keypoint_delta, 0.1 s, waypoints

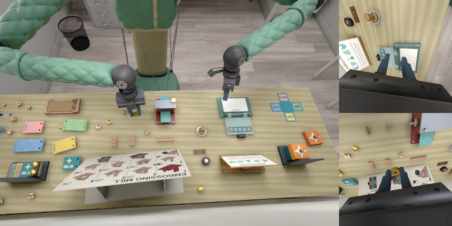R -125 751 345, 8 97 -23, 99 -4 15, 23. L 300 768 457, 9 95 -30, 27 26 93, 32. Base. Camera 1722, 3 91 42, 100 -4 0

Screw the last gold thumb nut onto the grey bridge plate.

R567527565535494481507496499 L500500500500499501500500501 B500500500
